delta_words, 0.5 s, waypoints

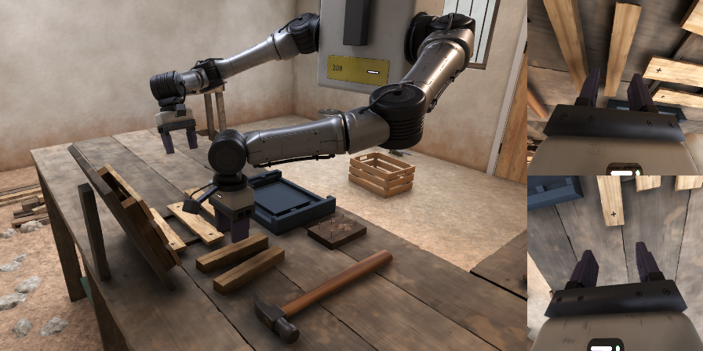R -234 355 1028, 20 94 -27, -81 0 -59, 60. L -68 422 694, 0 100 0, -62 0 79, 45. Base. Camera 493, 0 40 92, 100 1 0

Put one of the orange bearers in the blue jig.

R right 0 L right 1 down 40 away 1 tipaway 0 B500500500
